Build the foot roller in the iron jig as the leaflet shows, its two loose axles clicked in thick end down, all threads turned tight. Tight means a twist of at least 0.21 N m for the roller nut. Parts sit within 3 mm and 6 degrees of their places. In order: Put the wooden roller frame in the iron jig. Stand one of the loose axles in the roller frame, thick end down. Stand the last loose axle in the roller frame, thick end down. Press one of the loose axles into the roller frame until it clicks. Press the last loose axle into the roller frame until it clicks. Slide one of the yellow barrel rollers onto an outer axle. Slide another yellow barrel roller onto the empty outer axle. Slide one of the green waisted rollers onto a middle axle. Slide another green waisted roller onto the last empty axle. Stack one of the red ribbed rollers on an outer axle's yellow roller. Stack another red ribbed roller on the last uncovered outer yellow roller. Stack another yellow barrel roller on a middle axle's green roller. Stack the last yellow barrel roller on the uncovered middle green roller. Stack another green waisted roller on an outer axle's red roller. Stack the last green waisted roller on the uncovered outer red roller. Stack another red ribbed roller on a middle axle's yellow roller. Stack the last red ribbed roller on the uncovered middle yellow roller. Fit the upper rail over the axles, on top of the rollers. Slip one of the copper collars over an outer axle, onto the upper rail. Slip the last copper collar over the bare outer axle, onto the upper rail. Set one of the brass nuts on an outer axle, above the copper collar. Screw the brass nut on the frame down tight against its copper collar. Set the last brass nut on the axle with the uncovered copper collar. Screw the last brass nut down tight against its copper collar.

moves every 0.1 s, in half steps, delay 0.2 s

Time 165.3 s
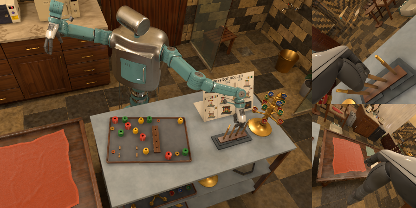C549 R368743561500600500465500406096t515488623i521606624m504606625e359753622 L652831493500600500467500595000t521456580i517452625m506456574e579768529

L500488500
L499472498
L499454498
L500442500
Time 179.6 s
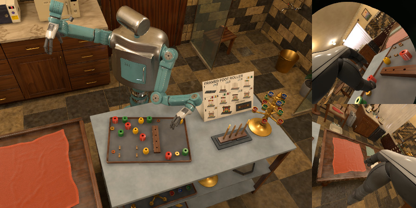C549 R368743561500600500465500406096t515488623i521606624m504606625e359753622 L546837494464586465555550567058t515489625i524417626m506417625e528840559

L376510506537522490500e531518525
L374510505534520489500e536508507
L374510505534518489500e538500489
L374508505534518489500e535488469
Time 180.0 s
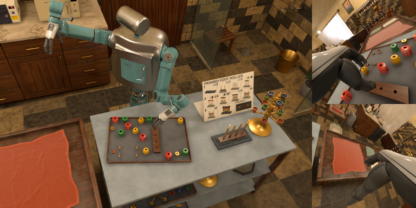C549 R368743561500600500465500406096t515488623i521606624m504606625e359753622 L519840497468594496569527567058t515489625i524417626m506417625e533844565

L382524504533516488500e530484463
L396546502529512490500e524486467
L428558500520506494500e524492482
L466552499508502497500e529498497
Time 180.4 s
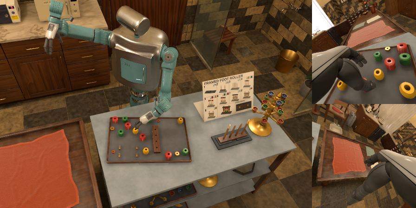C549 R368743561500600500465500406096t515488623i521606624m504606625e359753622 L494846500478595523578503562058t515489625i524417626m506417625e540841559

L491534497e524502503
L499514496498500501500e511502502
hold
hold
